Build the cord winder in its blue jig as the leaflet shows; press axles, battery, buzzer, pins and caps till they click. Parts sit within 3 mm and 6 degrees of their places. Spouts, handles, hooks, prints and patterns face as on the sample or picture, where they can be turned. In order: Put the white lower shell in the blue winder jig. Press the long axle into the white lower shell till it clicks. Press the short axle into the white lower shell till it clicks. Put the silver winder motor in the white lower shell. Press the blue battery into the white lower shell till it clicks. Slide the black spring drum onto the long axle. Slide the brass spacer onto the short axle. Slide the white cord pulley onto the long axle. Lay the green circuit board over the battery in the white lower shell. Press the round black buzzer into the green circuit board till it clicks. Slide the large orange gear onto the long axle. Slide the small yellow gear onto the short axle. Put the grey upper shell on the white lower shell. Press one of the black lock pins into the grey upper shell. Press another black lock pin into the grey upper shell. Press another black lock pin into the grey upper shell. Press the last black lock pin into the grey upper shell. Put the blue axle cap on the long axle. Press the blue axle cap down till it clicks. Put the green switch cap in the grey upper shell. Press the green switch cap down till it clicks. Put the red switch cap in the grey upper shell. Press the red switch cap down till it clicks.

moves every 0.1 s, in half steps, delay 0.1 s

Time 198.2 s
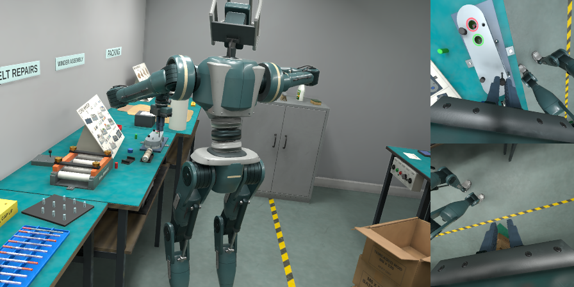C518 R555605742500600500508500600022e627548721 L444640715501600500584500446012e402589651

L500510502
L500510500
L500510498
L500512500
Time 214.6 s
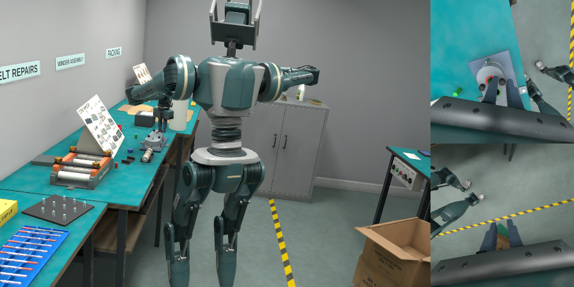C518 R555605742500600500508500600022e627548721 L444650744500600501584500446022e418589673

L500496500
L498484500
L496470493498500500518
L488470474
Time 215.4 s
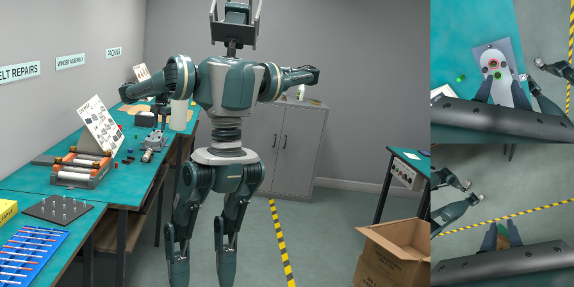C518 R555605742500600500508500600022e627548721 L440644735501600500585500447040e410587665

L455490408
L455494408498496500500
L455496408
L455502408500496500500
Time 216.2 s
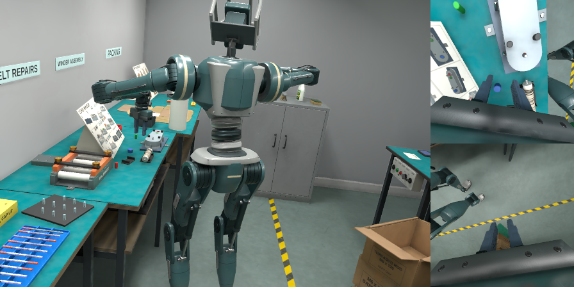C518 R555605742500600500508500600022e627548721 L420644697500600501587500451040e392581627

L468554447
L479550468500498500500
L489538485
L497520495
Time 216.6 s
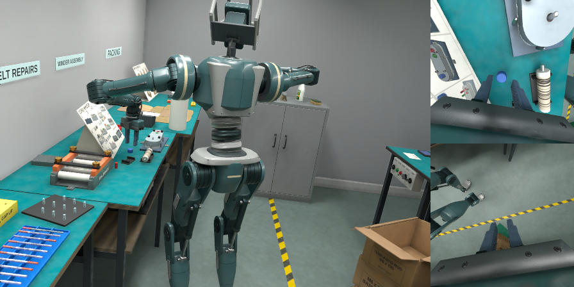C518 R555605742500600500508500600022e627548721 L413655685501600500588499453040e392579616

hold
hold
L500512502
L500522502
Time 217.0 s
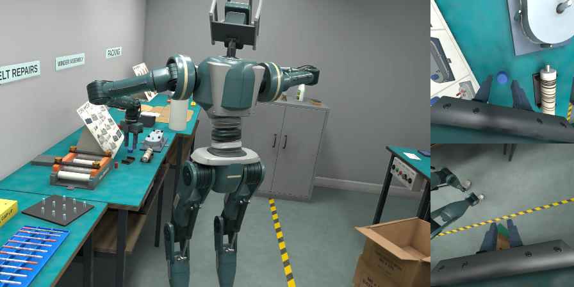C518 R555605742500600501508500600022e627548721 L413658685501600500588500453040e392579615

L502526500500500502500
L500522500
L500514500
L500504500
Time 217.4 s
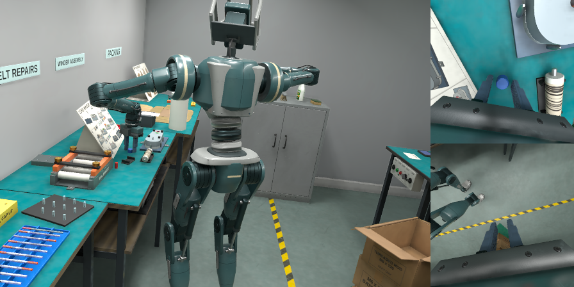C518 R555605742500600500508500600022e627548721 L413663685500600500589500453040e393581617

hold
L500498500500500500480
hold
L500500500
hold
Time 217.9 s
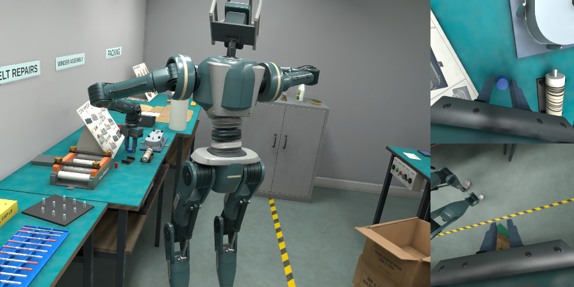C518 R555605742500600500508500600022e627548721 L413663685500600500588500453029e393582617

hold
hold
L500500500500500500492
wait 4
L502484500
L506466501500500498500
L517448506500502498500
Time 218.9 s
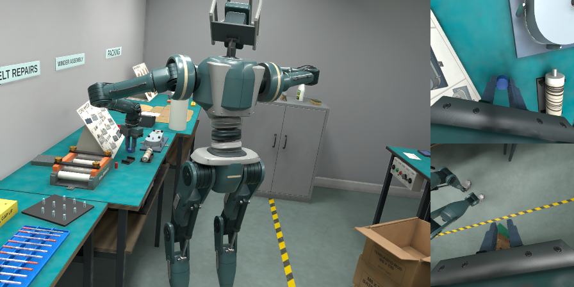C518 R555605742500600500508500600022e627548721 L413662685500600500588500453025e393581616

L532440512500504500500
L548434522500504500500
L557436535500506500500
L561454552500506500500
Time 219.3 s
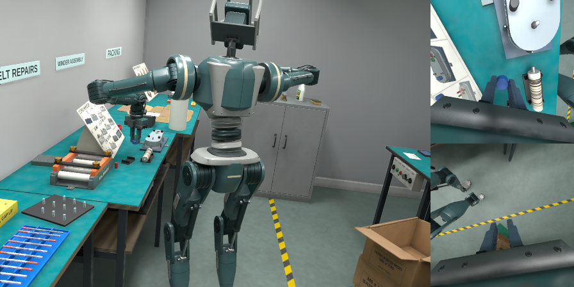C518 R555605742500600501508499600022e627548721 L420649687500600501587500452025e392579618

L561476569498506500500
L556494574498504500500
L547504567500504500500
L534512547502504500500
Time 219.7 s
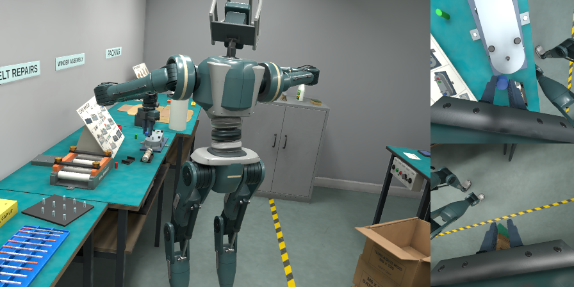C518 R555605742500600500508500600022e627548721 L432643700500600500585499448025e395585635

L520516530
L507512512
hold
L500500500
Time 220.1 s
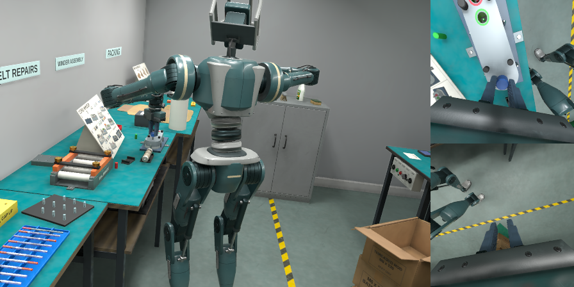C518 R555605742500600501508499600022e627548721 L437645708500600500584500446025e398588642

hold
L500500500500500500490
L500504500
L498508500
L500510500
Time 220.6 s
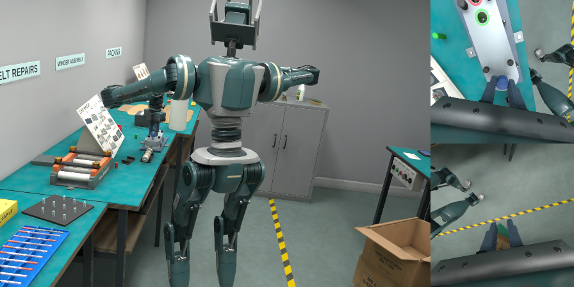C518 R555605742500600500508500600022e627548721 L437646708500600500584500446025e398588642

L500510500
L500510500
L500510500
L500510500
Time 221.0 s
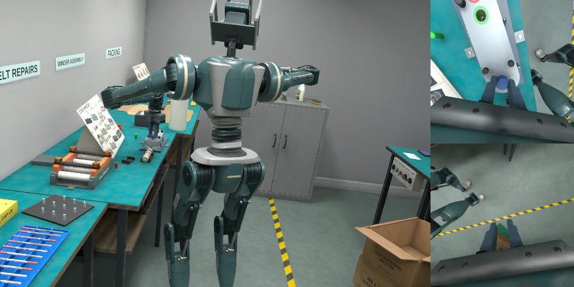C518 R555605742500600500508500600022e627548721 L437648708500600500584500446025e399589642

L500512500
L500512500
L500514500
L500518498
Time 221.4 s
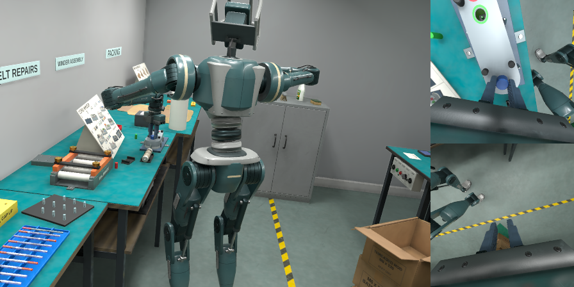C518 R555605742500600501508499600022e627548721 L437649708500600501584500447025e399589642

L500522498
L499522498
hold
hold
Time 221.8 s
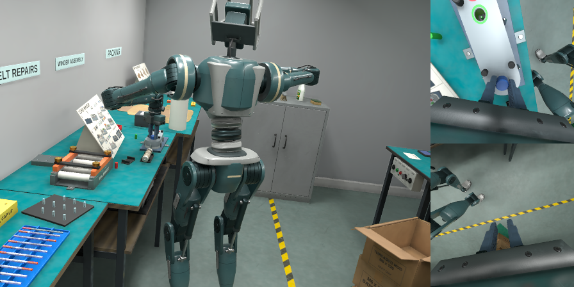C518 R556605742500600501508499600022e627548721 L437650708500600501584500446025e399590642

L500508500
L500502500500500500510
L500500500500500500509
hold
hold
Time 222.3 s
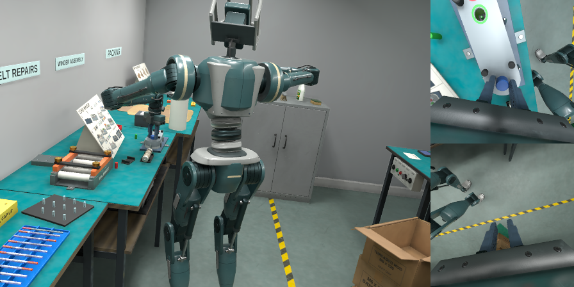C518 R555605742500600500508500600022e627548721 L437650708500600501584500446034e399590642

L500498500
L500490500
L500482500
L500478500
